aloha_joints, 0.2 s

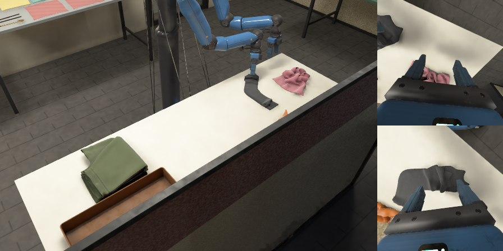R joints -41 19 75 -13 -101 27, 450 38 68, 5 -25 -97, -21 95 -25, 79. L joints 2 14 90 3 -100 -23, 541 218 112, 8 -4 -100, 37 93 -1, 69. Torso joints 767. Base. Camera 699 -1733 1246, -26 67 -69, 93 36 0
[0.027, 0.253, 1.576, 0.046, -1.750, -0.393, 0.73, -0.711, 0.332, 1.306, -0.229, -1.757, 0.467, 0.84, 0.767, 0.000, 0.000, 0.000]

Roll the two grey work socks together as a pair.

[0.027, 0.253, 1.576, 0.046, -1.750, -0.393, 0.73, -0.687, 0.319, 1.307, -0.118, -1.687, 0.462, 0.92, 0.767, 0.000, 0.000, 0.000]
